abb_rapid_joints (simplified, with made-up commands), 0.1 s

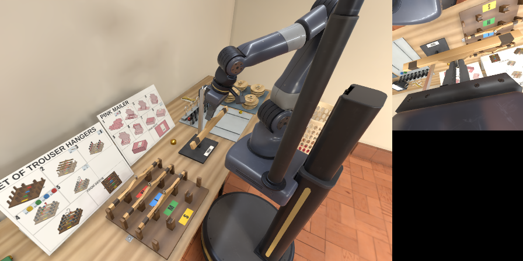R joints -62 -8 115 -12 64 51, 222 220 374, 24 6 -97, -26 97 0, 11. Torso joints 544. Base. Camera -173 708 776, 55 -58 -60, -71 -71 4
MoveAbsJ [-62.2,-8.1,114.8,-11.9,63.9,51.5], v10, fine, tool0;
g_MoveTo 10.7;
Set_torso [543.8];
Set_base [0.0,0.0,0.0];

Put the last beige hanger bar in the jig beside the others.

MoveAbsJ [-74.5,0.4,115.7,-21.7,54.4,70.5], v500, fine, tool0;
g_MoveTo 0.0;
Set_base [0.0,0.1,0.0];
